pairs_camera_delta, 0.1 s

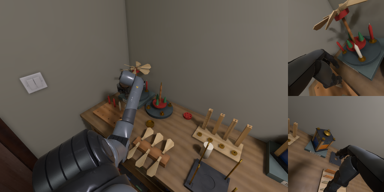R 554 261 189, 0 81 59, 81 -35 48, 96, tips 17 -13 122, 29 106 123, 6 107 125, -18 107 121. L -124 -6 880, 1 77 63, 48 55 -68, 12, tips 17 -26 124, 25 -66 125, 6 -44 75, -13 -40 67. Base. Head 54 36. Camera 1472, 0 -81 -59

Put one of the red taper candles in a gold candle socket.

R: position x=+0 y=+0 z=+0 thumb thumb_x=+0 thumb_y=+0 thumb_z=+0 | L: position x=-48 y=+1 z=+6 rotation rx=-0.5 ry=-0.1 rz=+0.0 thumb thumb_x=+0 thumb_y=+0 thumb_z=+0 index index_x=+0 index_y=+0 index_z=+0 middle middle_x=+0 middle_y=+0 middle_z=+0 ring ring_x=+0 ring_y=+0 ring_z=-1 | base forward=+0 left=+0 turn_left=+0.0 | head pan=-0.1 tilt=+0.0
